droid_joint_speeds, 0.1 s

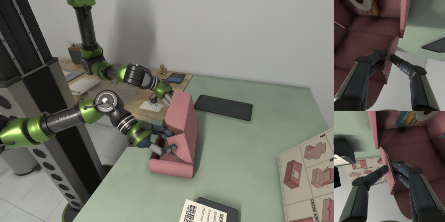R joints -29 -21 122 -50 -69 -44, 488 -106 156, 79 29 -55, -24 96 16, 0, tips 0 -9 144, 12 6 147, -12 7 144. L joints -30 -21 122 -51 -71 -42, 486 103 156, 79 -27 -54, 22 96 -17, 0, tips 0 9 143, 12 -6 146, -12 -8 144. Torso joints 701. Base. Camera 580 -496 588, -21 78 -59, 97 23 -4

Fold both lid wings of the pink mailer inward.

[-0.37, -0.20, -0.55, -1.18, 0.21, 1.57, 1.00, 0.000, 0.000, 0.000, 0.000, 0.000, 0.000, 0.000, 0.000, 0.000, -0.39, -0.19, -0.55, -1.09, 0.19, 1.53, 1.00, 0.000, 0.000, 0.000, 0.000, 0.000, 0.000, 0.000, 0.000, 0.000, 0.000, 0.000, 0.000, 0.00]
